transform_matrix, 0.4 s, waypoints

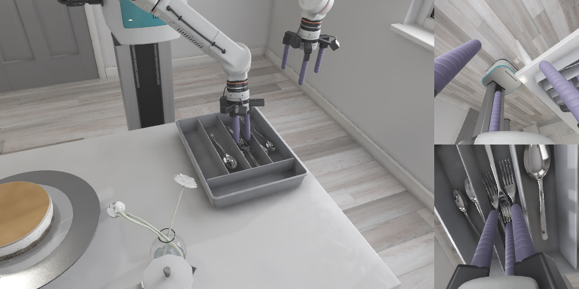R 630 168 31, 30 1 -95, 50 -85 15, 29. L 499 442 153, 0 0 -100, 87 -50 0, 116. Camera 1377 -217 704, -71 29 -64, 35 94 3
right matrix: 0.811 0.499 0.305 0.630 0.523 -0.852 0.006 0.168 0.263 0.155 -0.952 0.031; gripper: 0.029
left matrix: 0.498 0.867 0.000 0.499 0.867 -0.498 -0.002 0.442 -0.002 0.001 -1.000 0.153; gripper: 0.116

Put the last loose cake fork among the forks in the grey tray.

right matrix: 0.811 0.499 0.305 0.626 0.523 -0.852 0.005 0.164 0.263 0.155 -0.952 0.080
